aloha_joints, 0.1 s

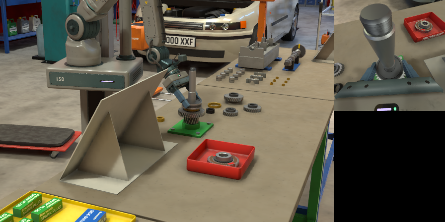R joints -66 42 -2 127 -1 -34 3, 298 492 909, 31 64 -70, 90 -44 0, 70. Torso joints 593. Base. Camera 2010 659 1420, -94 -14 -30, -15 99 1
[-1.157, 0.727, -0.040, 2.215, -0.024, -0.590, 0.051, 0.64, 0.593, 0.000, 0.000, 0.000]

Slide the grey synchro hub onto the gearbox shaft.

[-1.162, 0.728, -0.045, 2.212, -0.019, -0.581, 0.047, 0.86, 0.592, 0.000, 0.000, 0.000]
